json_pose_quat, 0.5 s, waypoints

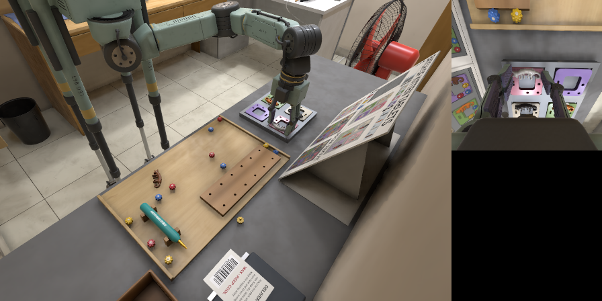R 707 234 39, 0 0 -100, -100 -8 0, 55. Base. Camera 996 -302 520, -48 50 -72, 70 72 3
{"arm": {"position": [0.707, 0.234, 0.039], "rotation": [0.000, 0.736, -0.677, 0.001], "gripper": 0.055}, "base": [0.000, 0.000, 0.000]}

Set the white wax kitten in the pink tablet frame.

{"arm": {"position": [0.707, 0.234, 0.041], "gripper": 0.047}}
